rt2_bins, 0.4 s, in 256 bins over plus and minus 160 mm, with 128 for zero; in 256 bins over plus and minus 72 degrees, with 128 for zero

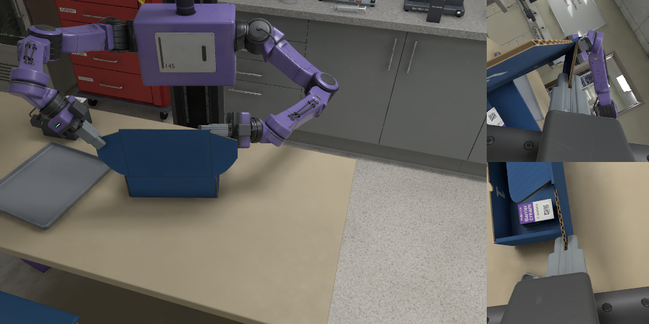R 634 -170 1045, 1 61 -79, 100 0 1, 2. L 594 93 1054, 32 -92 24, -59 0 81, 2. Base. Camera 1507 190 1716, -76 0 -64, 0 100 0

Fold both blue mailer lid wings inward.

0 128 128 128 128 128 128 255 122 127 152 128 190 128 255 128 128 128
